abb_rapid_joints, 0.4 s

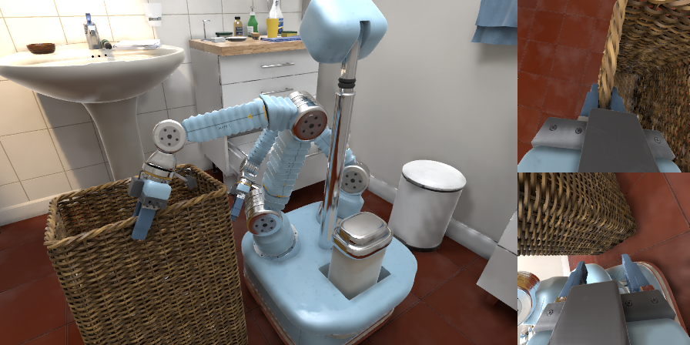R joints -35 53 2 112 60 47 -78, 271 212 293, -54 64 -54, 65 -9 -75, 66. L joints 65 -41 -13 118 -33 55 21, -2 564 578, -17 51 -84, 98 5 -17, 21. Torso joints 8. Camera -563 576 1001, 75 -44 -49, -51 -86 -1
T_ROB_R: MoveAbsJ [-34.7,53.3,2.0,112.4,59.7,47.2,-78.0], vmax, fine, tool0;
T_ROB_R: g_MoveTo 66.0;
T_ROB_L: MoveAbsJ [65.4,-40.6,-12.5,118.0,-33.2,55.1,21.1], vmax, fine, tool0;
T_ROB_L: g_MoveTo 21.5;
Set_torso [7.5];

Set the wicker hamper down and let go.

T_ROB_R: MoveAbsJ [-34.9,53.1,1.8,112.9,59.9,46.7,-77.7], vmax, fine, tool0;
T_ROB_L: MoveAbsJ [58.9,-45.2,-30.2,118.4,-31.2,51.3,10.4], vmax, fine, tool0;
T_ROB_L: g_MoveTo 0.1;
